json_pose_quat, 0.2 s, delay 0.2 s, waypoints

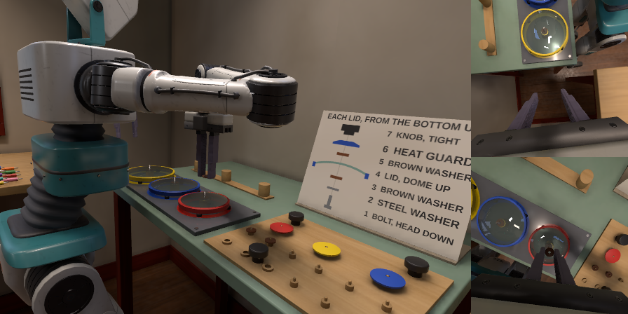R 300 -217 102, 0 0 -100, 26 -97 -1, 23. L 330 377 135, 0 -17 -99, -100 1 0, 60. Base. Camera -190 -850 308, 67 71 -19, 73 -68 4
{"right": {"position": [0.300, -0.217, 0.102], "rotation": [0.003, -0.991, -0.132, 0.000], "gripper": 0.023}, "left": {"position": [0.330, 0.377, 0.135], "rotation": [0.061, 0.703, -0.706, 0.060], "gripper": 0.060}, "base": [0.000, 0.000, 0.000]}

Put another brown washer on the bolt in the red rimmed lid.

{"right": {"position": [0.295, -0.218, 0.067], "rotation": [0.000, -0.992, -0.128, 0.000], "gripper": 0.019}, "left": {"position": [0.330, 0.377, 0.134]}}
